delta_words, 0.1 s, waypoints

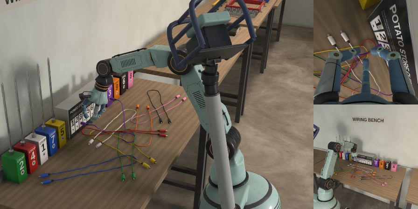R -263 915 1690, -31 95 -2, -21 -5 98, 27, tips 0 -23 146, 18 11 146, -18 11 145. Base. Camera 1005, 1 45 90, 100 -3 0

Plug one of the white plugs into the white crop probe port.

R down 10 near 43 tipnear 8 ccw 44 tipright 2 open 1t500500500i502500500m499501501 B500500500
